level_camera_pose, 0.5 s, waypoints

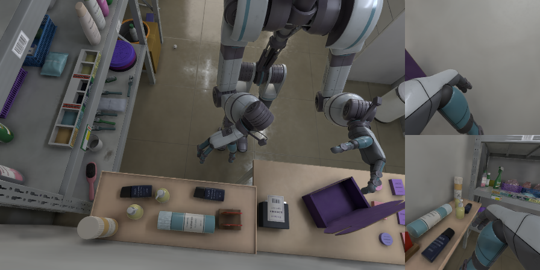R 111 927 259, -10 90 -42, -99 -12 -2, 102, tips 22 -3 153, 30 118 155, 6 119 154. L 494 669 164, -81 -15 -57, -58 -4 82, 119, tips 21 13 152, 30 -130 154, 6 -130 154. Base. Camera 1045, 5 93 36, 100 -6 0
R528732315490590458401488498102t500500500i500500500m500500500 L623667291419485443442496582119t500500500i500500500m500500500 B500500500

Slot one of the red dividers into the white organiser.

R535727301487596476408479466063t500521500i500480500m500479500
